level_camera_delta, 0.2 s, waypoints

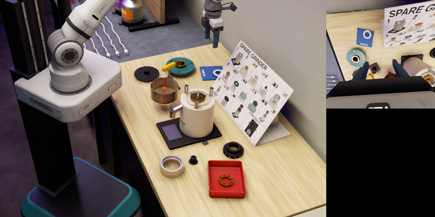R 207 1083 1735, 1 100 -1, 36 -1 -93, 69. Base. Camera 1343, 0 64 76, 100 0 0

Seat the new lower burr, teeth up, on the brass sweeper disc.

R508533543501500500500 B500500500
